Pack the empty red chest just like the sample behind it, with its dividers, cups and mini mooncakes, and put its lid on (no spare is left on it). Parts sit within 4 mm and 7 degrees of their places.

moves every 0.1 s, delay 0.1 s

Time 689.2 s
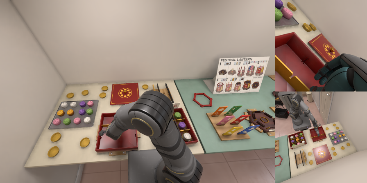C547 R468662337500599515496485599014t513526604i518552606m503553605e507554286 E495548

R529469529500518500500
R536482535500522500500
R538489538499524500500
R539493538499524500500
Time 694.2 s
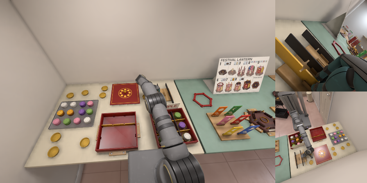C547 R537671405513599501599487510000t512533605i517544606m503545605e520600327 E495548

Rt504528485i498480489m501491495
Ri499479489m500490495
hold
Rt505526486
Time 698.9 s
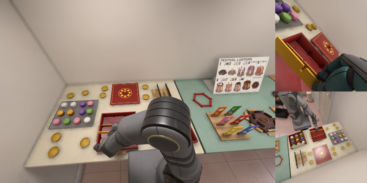C547 R469657317502599513497487599000t513534604i518543606m502543605e513549277 E495548

hold
hold
R501503501501495500500
R501506501501491501500
R502509500
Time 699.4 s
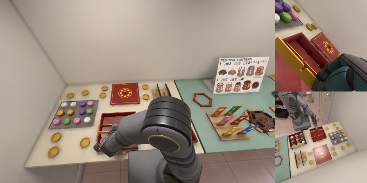C547 R469658317502599513496488599000t513534604i518543606m502543605e514549277 E495548

R501509500500495500500
R500507501500498500500
R499506501
R498503501
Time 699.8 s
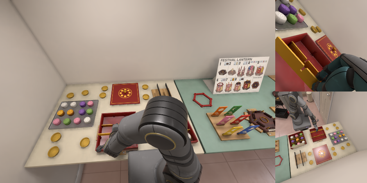C547 R469661317501599513488487598000t513534604i518543606m502543605e512550278 E495548

hold
R499501500500500501500
R501502500500500502500
R501504500500500503500
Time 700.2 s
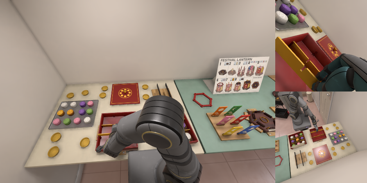C547 R468662317501599513489487598000t513534604i518543606m502543605e511550279 E495548

R502504501500500503500
hold
hold
hold
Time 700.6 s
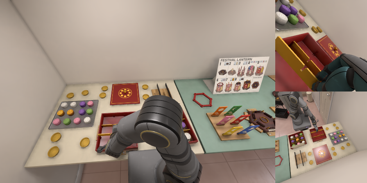C547 R468663317498599514489486598000t513534604i518543606m502543605e510550279 E495548

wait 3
R501501500
R501502500
R501504500
R501505501
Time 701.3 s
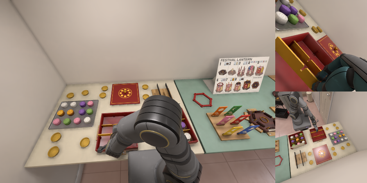C547 R468663317498599514489486598000t513534604i518543606m502543605e510551279 E495548

R501506501
R501506501
R501506500
R501506500
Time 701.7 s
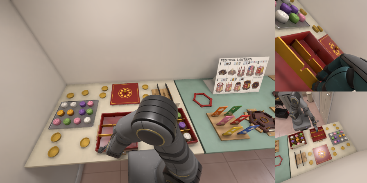C547 R468665317498599513489486598000t513534604i518543606m502543605e508552281 E495548

R501507501
R501507501
R501506501
R501506500
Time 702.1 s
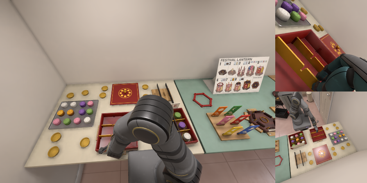C547 R468668317498599514489486598000t513534604i518543606m502543605e506553282 E495548

R501506500
R500507501
R501507501
R501506501
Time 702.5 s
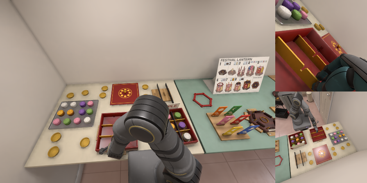C547 R468670317498599514489486598000t513534604i518543606m502543605e504554283 E495548

R501506500
R501506500
hold
R501502501
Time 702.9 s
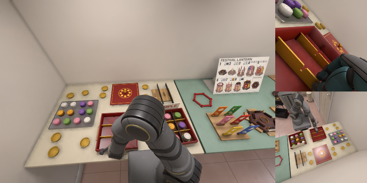C547 R468672317498599513489486598000t513534604i518543606m502543605e503556284 E495548

R501501501499500500500
hold
hold
hold
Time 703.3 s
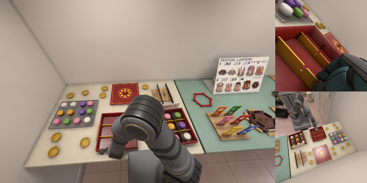C547 R468673317498599513489487599000t513534604i518543606m502543605e502556285 E495548

Rt503514495i499489496m501495498
R501500501t500501500i500499500m500499500
Rt500499500i500501500m500501500
Rt500499500i500504501m500502500
R501500500t500499499i500503500m500503499
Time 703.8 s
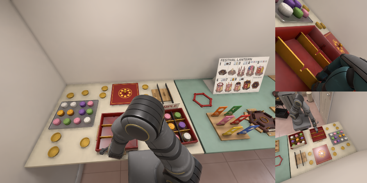C547 R468673317498599513489487599000t513531605i518544606m501544605e502556285 E495548

Rt500498499i500503499
Rt500493500i500509499m500507500
R501497501i500512499m501506501
R501486501t500497501i500506500
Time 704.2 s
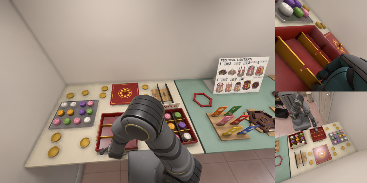C547 R468673317498599513489487599006t513529604i518547606m501548604e503556284 E495548

R501471501i500501500m502502500
R503456503500502501500t500501500m501501500
R508448508500504500500
R519456520500511500500
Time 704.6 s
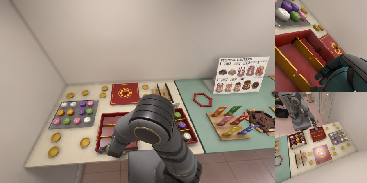C547 R468665317498599513489487599015t513526605i518553606m503552605e509551280 E495548

R529468533500517500500
R536482542500521500500
R539488546500522500500
R540492546500523499500
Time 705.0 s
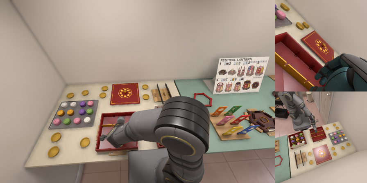C547 R478652328500599513509487599014t513526604i518553605m503553605e521546276 E495548

R540494546500523499500
R540496546500523500500
R540497546500523500500
R541498546500523500500
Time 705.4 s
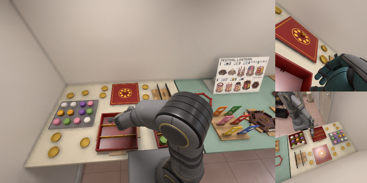C547 R492650344504599512535488593014t513526604i518553605m503553605e521547280 E495548

R540499545500523500500
R540500545500523500500
R540500545500523500500
R540501546501523499500
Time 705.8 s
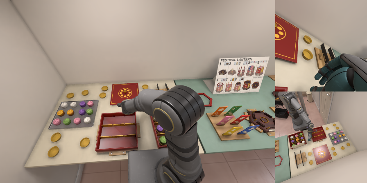C547 R504650357506599510556488582014t513526604i518553605m503553605e520549286 E495548

R540502546501523499500
R541503546500523500500
R541504546500523500500
R541505546500523500500
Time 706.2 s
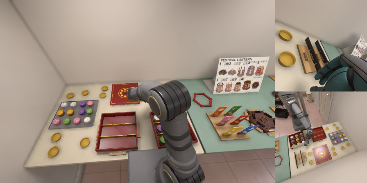C547 R517650373509599508576488563014t513526604i518553605m503553605e519555297 E495548

R540507545501523500500
R540509545501523500500
R540511545501523500500
R540514545500522500500
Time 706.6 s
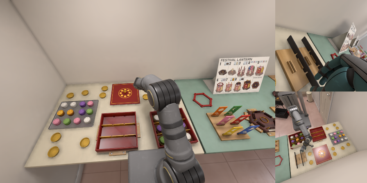C547 R531653388511599505591488540014t513526604i518553605m503553605e520565310 E495548

R538518544500521500500
R531522536501517500500
R522524525501513500500
R513518514
